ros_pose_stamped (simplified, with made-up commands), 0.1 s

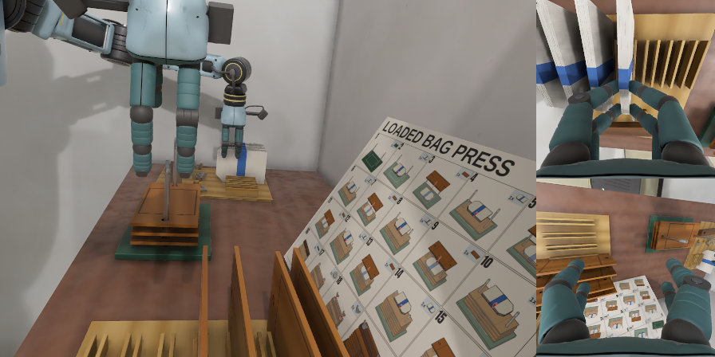R 453 -233 265, -4 37 -93, -10 92 38, 107, tips 19 -62 131, 19 61 131, -19 61 131, -19 -61 131. L 516 443 95, 0 11 -99, 4 -99 -11, 5, tips 19 9 131, 19 -12 131, -19 -10 131, -19 11 131. Base. Camera 517 -639 333, 10 96 -27, 99 -7 10
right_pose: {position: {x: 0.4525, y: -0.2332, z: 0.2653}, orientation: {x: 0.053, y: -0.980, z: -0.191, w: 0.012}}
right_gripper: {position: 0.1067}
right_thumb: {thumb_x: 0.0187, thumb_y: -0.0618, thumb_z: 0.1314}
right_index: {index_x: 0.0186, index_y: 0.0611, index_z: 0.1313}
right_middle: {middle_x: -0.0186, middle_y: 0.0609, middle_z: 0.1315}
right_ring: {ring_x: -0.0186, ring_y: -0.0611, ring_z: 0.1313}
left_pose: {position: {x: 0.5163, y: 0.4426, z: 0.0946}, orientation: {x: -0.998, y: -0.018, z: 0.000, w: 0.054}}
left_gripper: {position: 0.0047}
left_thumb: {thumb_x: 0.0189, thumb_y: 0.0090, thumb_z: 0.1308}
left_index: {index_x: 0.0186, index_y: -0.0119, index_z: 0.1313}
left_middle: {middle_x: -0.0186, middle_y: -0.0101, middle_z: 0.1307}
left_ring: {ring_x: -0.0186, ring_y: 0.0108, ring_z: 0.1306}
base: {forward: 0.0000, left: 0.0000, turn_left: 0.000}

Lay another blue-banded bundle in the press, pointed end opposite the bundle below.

right_pose: {position: {x: 0.4645, y: -0.1824, z: 0.2667}, orientation: {x: 0.053, y: -0.980, z: -0.191, w: 0.011}}
right_gripper: {position: 0.1070}
right_index: {index_x: 0.0186, index_y: 0.0615, index_z: 0.1312}
right_middle: {middle_x: -0.0186, middle_y: 0.0613, middle_z: 0.1313}
right_ring: {ring_x: -0.0186, ring_y: -0.0615, ring_z: 0.1312}
left_pose: {position: {x: 0.5166, y: 0.4432, z: 0.1228}, orientation: {x: -0.998, y: -0.018, z: 0.000, w: 0.054}}
left_gripper: {position: 0.0000}
left_thumb: {thumb_x: 0.0189, thumb_y: -0.0213, thumb_z: 0.1093}
left_index: {index_x: 0.0186, index_y: 0.0316, index_z: 0.0945}
left_middle: {middle_x: -0.0186, middle_y: 0.0309, middle_z: 0.0967}
left_ring: {ring_x: -0.0186, ring_y: -0.0306, ring_z: 0.0959}
